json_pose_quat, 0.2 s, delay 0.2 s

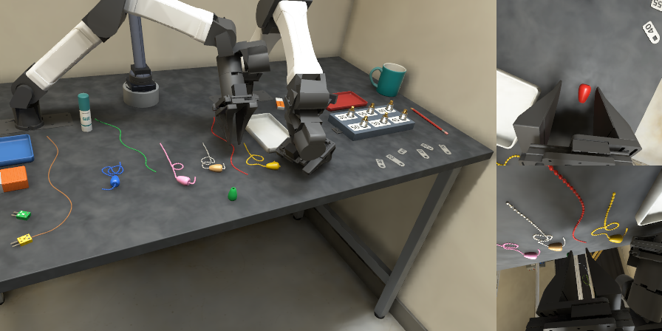R 349 125 50, 66 -8 -75, 12 99 0, 22. L 419 342 17, -13 47 -87, 96 26 -1, 58. Camera 1101 -306 582, -69 44 -57, 46 88 12
{"right": {"position": [0.349, 0.125, 0.050], "rotation": [0.355, 0.057, 0.933, -0.021], "gripper": 0.022}, "left": {"position": [0.419, 0.342, 0.017], "rotation": [0.202, -0.588, -0.768, -0.151], "gripper": 0.058}}

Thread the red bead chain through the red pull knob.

{"right": {"rotation": [0.355, 0.057, 0.933, -0.022]}, "left": {"position": [0.422, 0.342, 0.019], "rotation": [0.198, -0.588, -0.769, -0.152]}}
